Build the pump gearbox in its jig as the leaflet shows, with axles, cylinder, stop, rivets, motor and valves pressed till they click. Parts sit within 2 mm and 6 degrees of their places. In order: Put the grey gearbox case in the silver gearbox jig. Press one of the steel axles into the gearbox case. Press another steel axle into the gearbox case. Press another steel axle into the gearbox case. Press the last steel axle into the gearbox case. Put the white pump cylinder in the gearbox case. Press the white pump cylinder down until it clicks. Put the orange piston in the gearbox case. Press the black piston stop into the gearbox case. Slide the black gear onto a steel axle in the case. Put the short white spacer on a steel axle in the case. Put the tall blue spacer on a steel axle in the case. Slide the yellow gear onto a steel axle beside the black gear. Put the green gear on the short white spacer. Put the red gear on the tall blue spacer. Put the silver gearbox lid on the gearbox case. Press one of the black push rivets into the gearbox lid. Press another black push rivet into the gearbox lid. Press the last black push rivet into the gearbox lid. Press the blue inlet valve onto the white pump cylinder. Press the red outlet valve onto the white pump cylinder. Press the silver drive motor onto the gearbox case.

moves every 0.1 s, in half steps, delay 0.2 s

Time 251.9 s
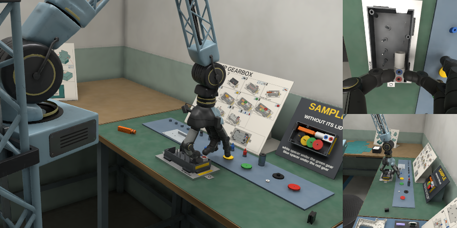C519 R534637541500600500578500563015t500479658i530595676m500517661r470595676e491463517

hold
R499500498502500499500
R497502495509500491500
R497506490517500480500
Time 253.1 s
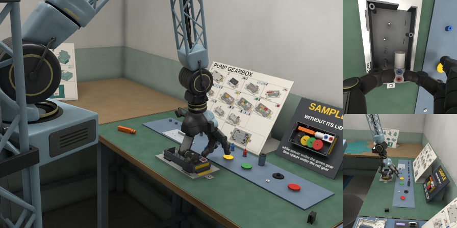C519 R533639539513598512577483561015t500479658i530595676m500517661r470595676e493461509

R504502503491500509500
hold
hold
hold
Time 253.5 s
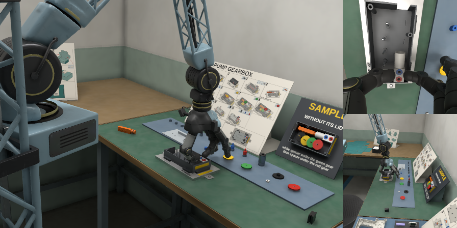C519 R534639540506600506578492562015t500479658i530595676m500517661r470595676e492462513

Rt500510494i500499500m500484492
Rt500505497m500492496
Rt500499500i500501500m500499500
Ri500501500m500501500
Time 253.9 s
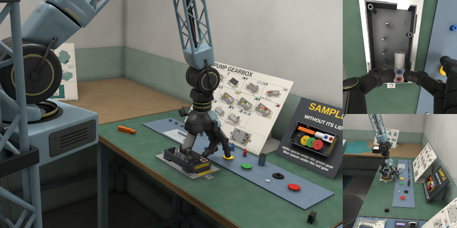C519 R534639540506600506578492562015t500479658i530595676m500517661r470595676e492462513

R500498500t500499500
Rt500498500m500502500
Rm500502500
R500500500t500499500i500505497m500502500r500505498
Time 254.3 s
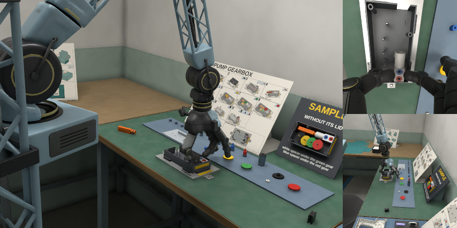C519 R534639540506600506578492562016t500478658i530596676m500518661r470595676e492462513

Ri500516491r500517491
R500498500t500501500i500520487m500501499r500520489
R500496500i500518488m500500499r500518488
R500494500i500514489r500514489
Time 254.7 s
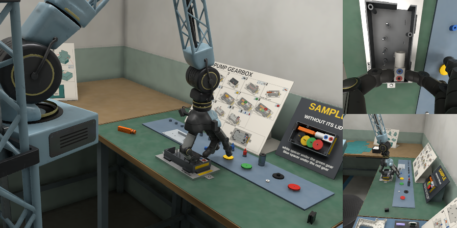C519 R534639540506600506578492562019t500477658i530605671m500520661r470605671e492462513

R500492500r500510492
R505494506i500506495
R515496517501500497500i500504497
R516502519r500501499
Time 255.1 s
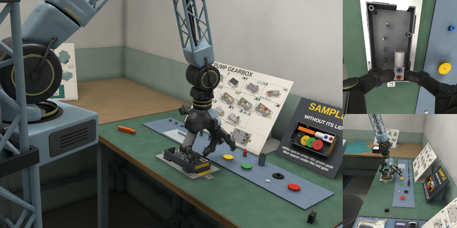C519 R534638540506600506578491562018t500478658i530622659m500520660r470624658e491461513

R507508510501500497500
R503510501
R500510500
R500512500
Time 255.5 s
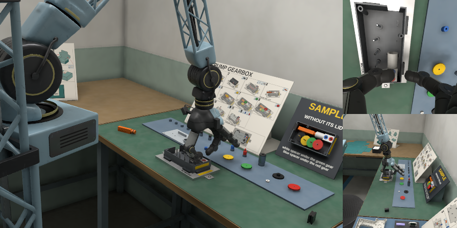C519 R536639542508599506578490562018t500478658i530625657m500520660r470625657e492463515

R501514502
R503516501
R503520501t500498503
Rt500498504
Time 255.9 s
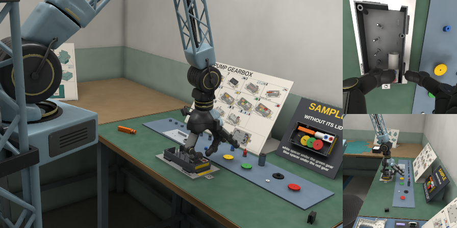C519 R536639542508600506578490562016t500480655i530625657m500520660r470625657e492463515

R504516503t500497505
R504516503t500497506
Rt500496507
Rt500495507
R504510503t500499504m500498500
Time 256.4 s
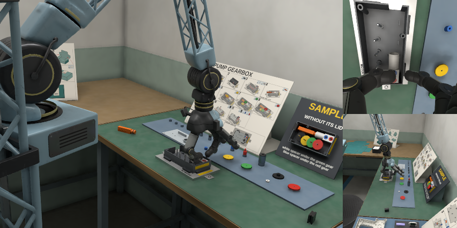C519 R536640542507600506578491562016t500480654i530625657m500520660r470625657e493464516

R503502501t500499502i500498501m500496498r500498501
R503494501t500503500i500493506m500491496r500494505
R501488502t500507498i500493506m500486493r500493506
R486482512502498499500t500500502i500502498m500502502r500502498
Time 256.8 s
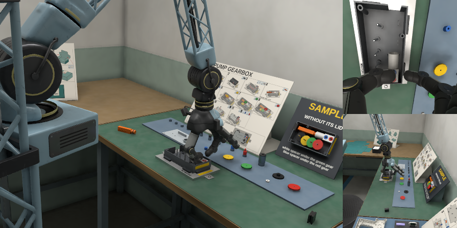C519 R536639542507600506578490562014t500480656i530623658m500517659r470623658e492463515

R466478530500496500500t500498502i500505496
R445478552500492500500
R428484567500490500500
R420490573500488500500m500502500
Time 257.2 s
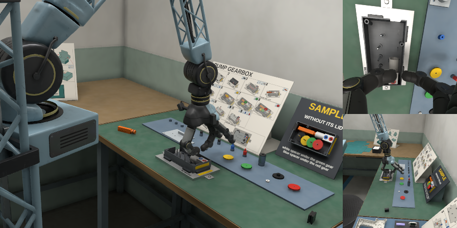C519 R532635547508599507576490564011t500481657i530624658m500515659r470623658e488461516

R419494579500488500500
R417496580498488501500
R418496577498488501500
R418498577500488500500
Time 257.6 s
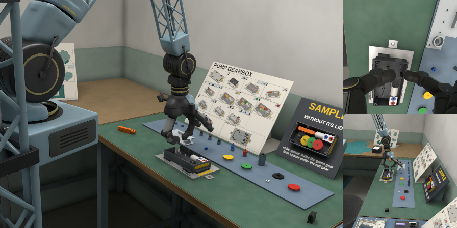C519 R515633563507599507571490570015t500480658i530625657m500518660r470624657e476458525

R418500577501488502500
R418500577501488502500
R419500576500488500500
R418502577500488500500
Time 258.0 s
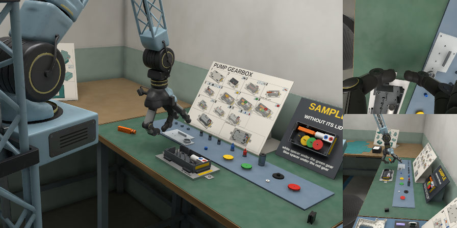C519 R497633580506600507564490576015t500480658i530625657m500518660r470624657e463459535

R418504577500488500500
R419506574501488502500
R419506576501488502500
R419508576500488500500
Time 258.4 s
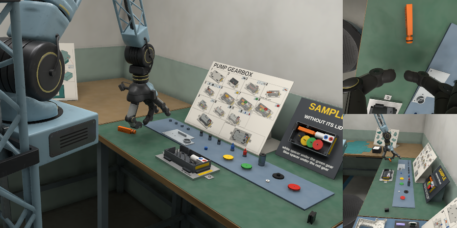C519 R480633596506600507557491582015t500480658i530625657m500518660r470624657e450461544

R419512576500488500500
R429516564500490500500
R450520547501494502500
R471518528503496501500
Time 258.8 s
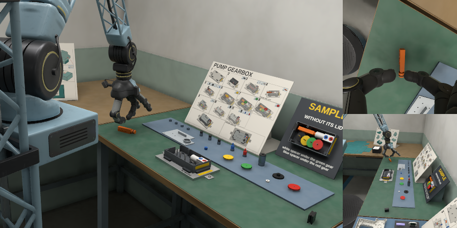C519 R462636613505600507550491586015t500480658i530625657m500518660r470624657e439466552

hold
hold
hold
hold
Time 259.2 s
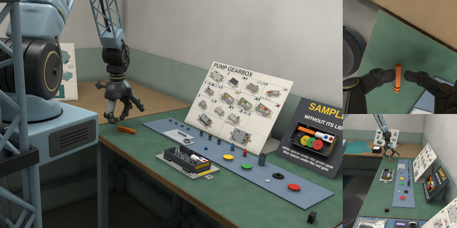C519 R457639618504600508548491588015t500480658i530625657m500518660r470624657e434469557

R504514498
R505528497500498500500
R505530497
R502522499
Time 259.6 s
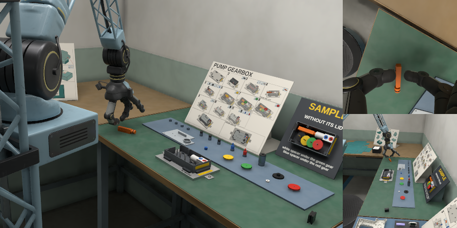C519 R458642617504600508547491588015t500480658i530625657m500518660r470624657e436471558

R500512500500500500500
R500506500
hold
hold
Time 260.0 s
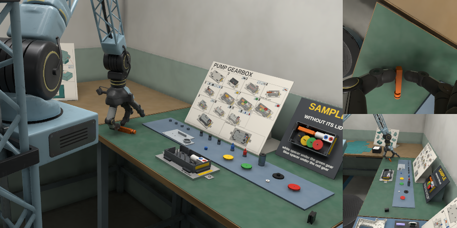C519 R458645618504600508547491588015t500480658i530625657m500518660r470624657e437473560

hold
Rt500502500m500498500
Rt500505500m500495500
Rt500505500
Rt500504500m500495500
Rt500504500m500495500
